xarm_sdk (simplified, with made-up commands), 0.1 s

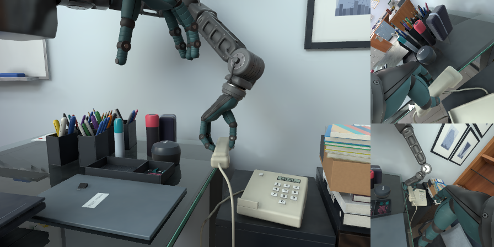R 463 15 1068, -3 14 -99, 53 84 10, 96, tips 15 -12 123, 21 106 124, 4 106 125, -13 107 122. L 471 323 839, 25 -9 -96, 96 15 23, 33, tips 16 -22 124, 20 -71 125, 4 -69 125, -13 -66 121. Base. Camera 728 -387 1042, -46 87 -19, 89 46 0
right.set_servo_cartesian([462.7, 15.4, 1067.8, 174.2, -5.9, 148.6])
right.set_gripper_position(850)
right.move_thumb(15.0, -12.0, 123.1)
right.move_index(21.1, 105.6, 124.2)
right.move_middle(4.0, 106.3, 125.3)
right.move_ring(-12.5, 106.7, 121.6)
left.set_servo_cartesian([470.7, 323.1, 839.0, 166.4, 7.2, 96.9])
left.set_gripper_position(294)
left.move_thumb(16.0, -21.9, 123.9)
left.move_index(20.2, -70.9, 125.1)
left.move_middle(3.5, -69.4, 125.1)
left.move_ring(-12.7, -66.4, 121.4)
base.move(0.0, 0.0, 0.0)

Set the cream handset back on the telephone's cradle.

right.set_servo_cartesian([462.8, 15.3, 1068.0, 174.1, -6.0, 148.6])
left.set_servo_cartesian([506.6, 349.3, 829.9, 166.7, 4.0, 90.9])
left.set_gripper_position(165)
left.move_thumb(16.6, -53.9, 112.9)
left.move_index(20.0, -51.4, 119.6)
left.move_middle(4.1, -60.4, 122.0)
left.move_ring(-12.3, -61.9, 119.8)
base.move(-0.1, -0.1, 0.0)
